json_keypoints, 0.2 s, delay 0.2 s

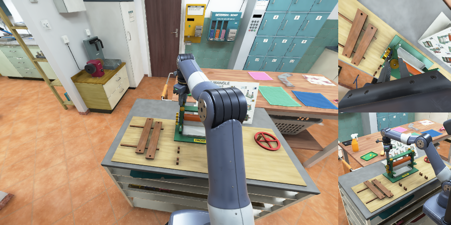R 614 169 228, -1 -1 -100, 79 -61 0, 24. Base. Camera 25 166 662, 75 10 -66, 14 -99 0
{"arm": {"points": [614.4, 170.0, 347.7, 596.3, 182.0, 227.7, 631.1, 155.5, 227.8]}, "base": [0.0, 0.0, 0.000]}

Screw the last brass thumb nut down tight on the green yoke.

{"arm": {"points": [613.5, 168.9, 347.6, 600.6, 178.7, 227.6, 625.9, 156.7, 227.7]}, "base": [0.0, -0.1, 0.000]}
